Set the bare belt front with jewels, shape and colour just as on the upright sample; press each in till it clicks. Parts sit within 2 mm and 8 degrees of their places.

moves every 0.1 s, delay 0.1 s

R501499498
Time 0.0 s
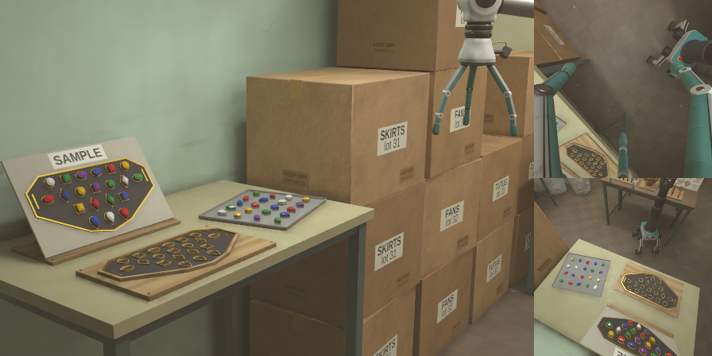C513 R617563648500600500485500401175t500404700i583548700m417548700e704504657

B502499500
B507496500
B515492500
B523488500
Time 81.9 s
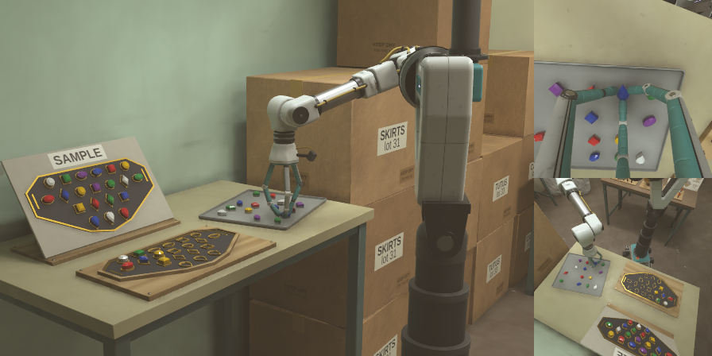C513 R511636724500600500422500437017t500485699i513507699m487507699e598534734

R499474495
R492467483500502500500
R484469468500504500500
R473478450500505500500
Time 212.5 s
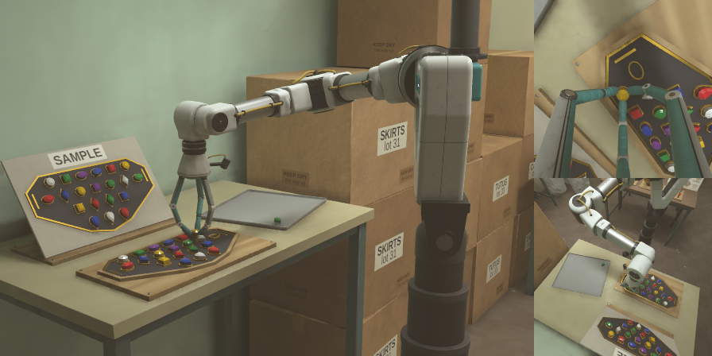C513 R454633674499600500485500401017t500485699i513507699m487507699e535550716

Rt500503499i496498499m504498499
R501499499t500501500i500500501m501500500
R501498499t500499500i501501500m499501500
R501497499t500498500i501501500m498501500
R501491499t500497500i502501500m498501500
R502486499t500497500i503501500m498501500
R507484501t500496500i505502500m496502500
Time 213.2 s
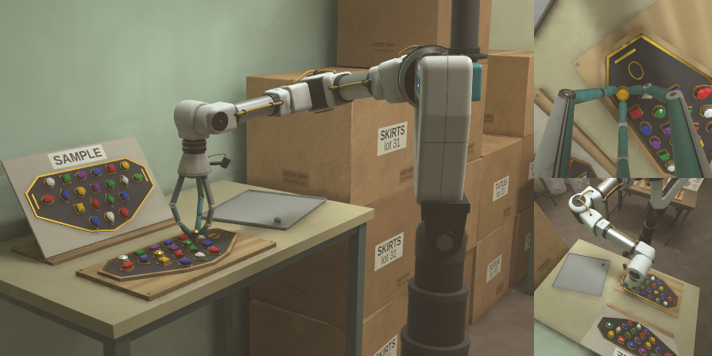C513 R454632674499600500485500401022t500482699i515509699m485509699e535550716

R513488504t500497500i504502500m496502500
R516493505500500499500t500497500m497502500
R515498505i501501500
R510504503
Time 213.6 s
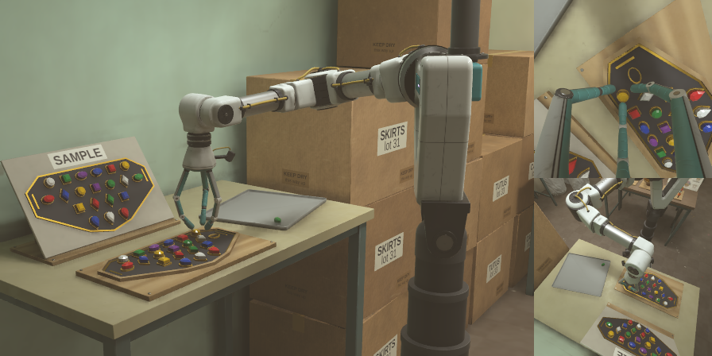C513 R458629675500600500485500401032t500478699i519511699m481511699e538548718

R506510501
R503512499
R502513499
Rm499501502
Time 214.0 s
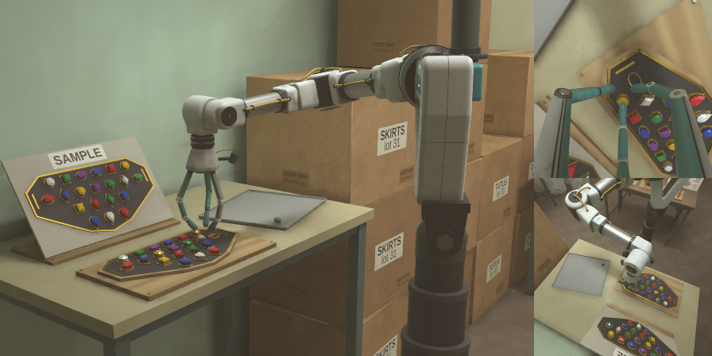C513 R459630676499600500485500401031t500477699i520511699m482510697e540548719

Rm497502503
Rm497503504
Rt500500501m496503505
hold
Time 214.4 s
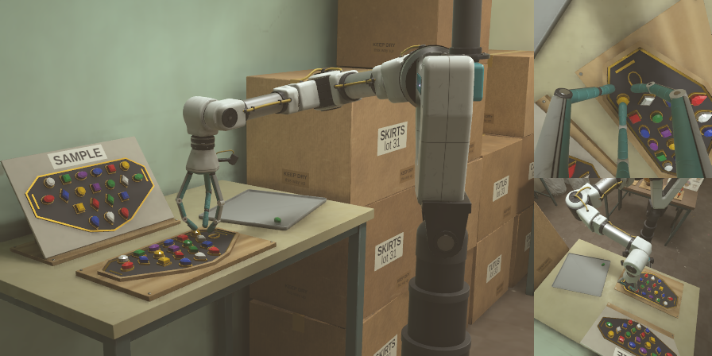C513 R458631676498600500485499401031t500477699i520511699m483510696e540549719

Rm495504506
R505504501m494504506
R508494502501498498500m493505506
R515486508501495498500
R526482517500491498500m495504503
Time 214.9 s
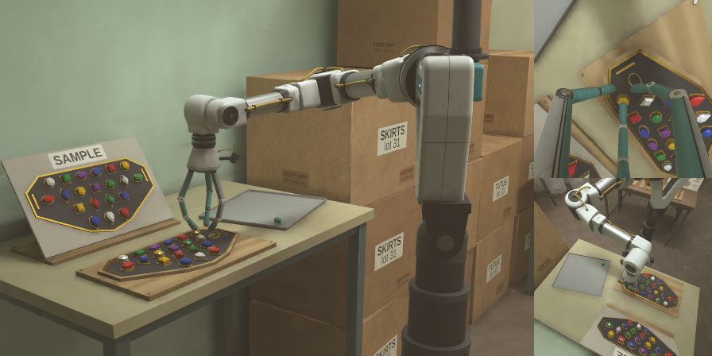C513 R460630676499600500486500401034t500477700i520511699m479513701e541548720

R539482528500487499500m499500500
R551486536500485499500m503497497
R558493541500485500500m504497497
R561497544500485500500
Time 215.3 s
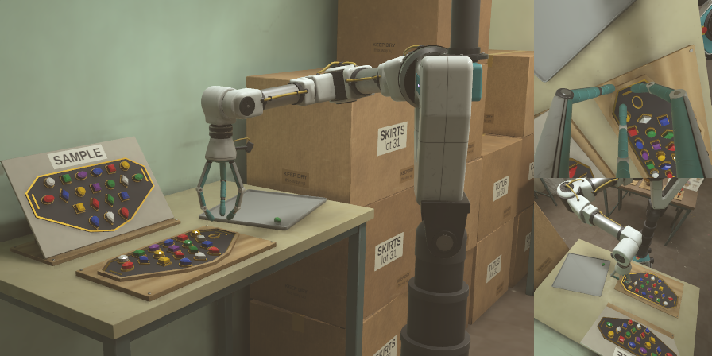C513 R472625686500600500500500400034t500477700i520511699m478513701e552545726

R562498545500485500500
R562499545500485499500
R559501543501485499500
R552505538501485499500
